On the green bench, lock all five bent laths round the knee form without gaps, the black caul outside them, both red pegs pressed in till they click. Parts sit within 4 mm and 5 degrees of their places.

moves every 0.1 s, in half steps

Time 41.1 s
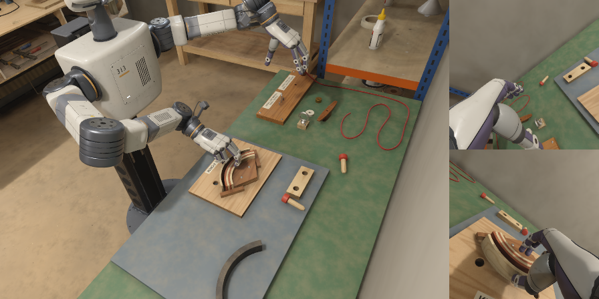C544 R485686430531593480578463450044t515516624i524575625m507575625r490540563l479539555e416614385 L533630477500600500416500554096t515512623i521394624m504394625r487393622l472396602e508623562

R512500493r500500502
Ri500499500r500500502l500500502
Rt500502500r500500502
Rl501500502
hold
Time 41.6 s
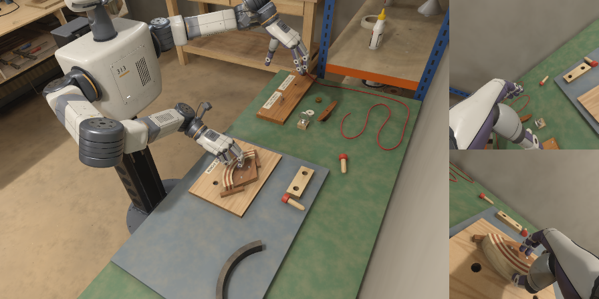C544 R486686429532593480578463450043t515517624i524575625m507575625r490540566l478539558e416614385 L533630477500600500416500554096t515512623i521394624m504394625r487393622l472396602e508623562

R497486497502500506500t500503500i500499500m500499500
R489458494508500514500t500508499i500496499m500496499r500500499l500500499
R487446468512500519500t501513498i499494499m500494499r500500497l500500497
R489458429512500519500t501516497i499492499m500492498
R493482391510500515500t501512497i499493499m500493498r500500497l501501497
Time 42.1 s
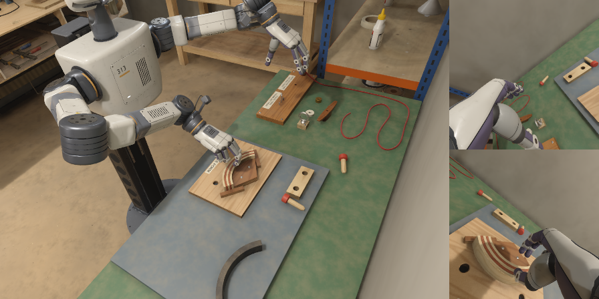C544 R484678424522597486582474448026t516529623i523570624m507570624r490540564l479539556e407607381 L533630477500600500416500554096t515512623i521394624m504394625r487393622l472396602e508623562

R494496373509500511500t499492502i501503501m500503501r500500502l500500502
R495504370508500510500i501505501m500505502l500500503e412498462
R497504370506500510500r500500502e422496471
R498502372506500510500r500500501l500500502e433496479
R499502373506500509500t500499500e446500485
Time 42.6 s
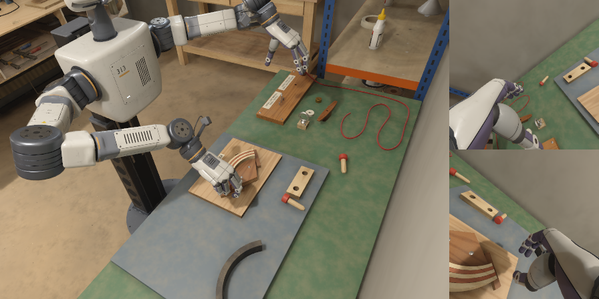C544 R483679393512599492584485447035t515522625i524572625m507572625r490540565l479539559e387606372 L532630477500600500416500554096t515512623i521394624m504394625r487393622l472396602e508623562

R498502372506500509500
R498504372506500509500
R496506372506500510500
R498504378504500509500
R497504385504500509500
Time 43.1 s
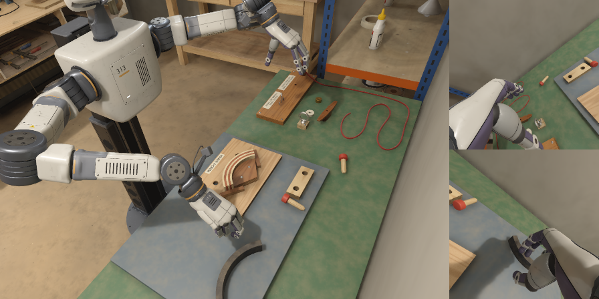C544 R482680363504600498584495446035t515522624i524572625m507572625r490540566l479539559e380607370 L532630477500600500416500554096t515512623i521394624m504394625r487393622l472396602e508623562

R497504398503500507500
R498514419502500506500
R500526446501500504500
R500532472
R502520488
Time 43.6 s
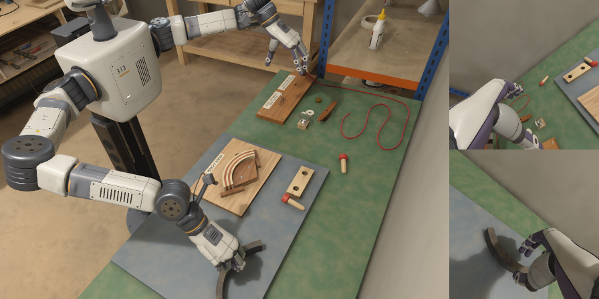C544 R481684345500600500584500446035t515522624i524572625m507572625r490540566l479539559e382611370 L533630477500600500416500554096t515512623i521394624m504394625r487393622l472396602e508623562

hold
hold
hold
R498522501t500505500i500495500m500495500
R500542500
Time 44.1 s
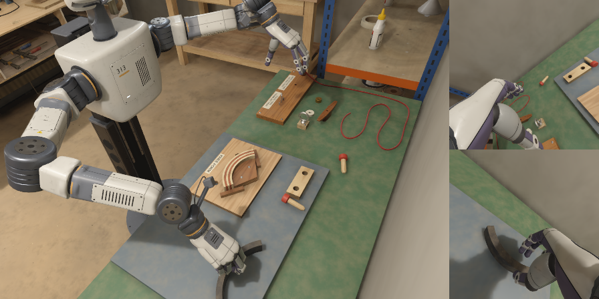C544 R481685345500600500584500446034t515522624i524571625m507571625r490540566l479539559e382612370 L533630477500600500416500554096t515512623i521394624m504394625r487393622l472396602e508623562

R500550500t500505500m500495500e512512502
R502538499t500505500i500495500m500495500
R500522500t500504500i500495500m500495500
Rt500504500i500495500m500495500
Rt500504500i500495500m500495500
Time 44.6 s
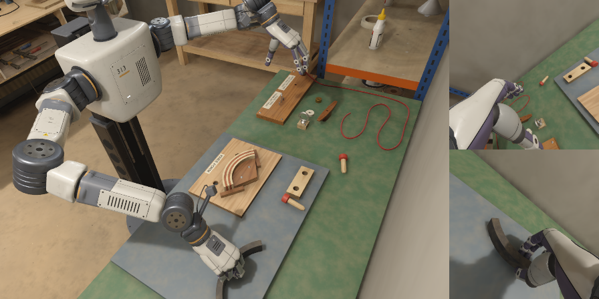C544 R481694345500600500584500446017t515530625i524562625m506562625r490540566l479539559e384614370 L533630477500600500416500554096t515512623i521394624m504394625r487393622l472396602e508623562

Rt500504500i500495500m500495500
Rt500505500i500495500m500495500
Rt500504499i499498499m500498499
Rt501513496i499495498m499495497r500500498l500500498
R498490501t502521492i498491496m499491495r500500497
R500470500t502523491i498490496m499489495l501500497
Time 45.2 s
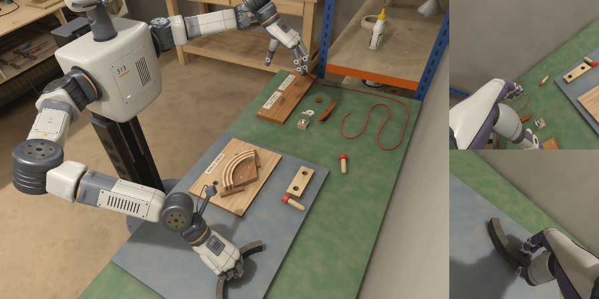C544 R481693345500600500584500446012t515533624i524560625m506560625r491540564l478539558e384614370 L533630477500600500416500554096t515512623i521394624m504394625r487393622l472396602e508623562

R500444506i498488496m499488495r500500497
R499424520r500500497l501501498
R495430547l501500498
R492458581r500500497l500500498
R491486607e487492499
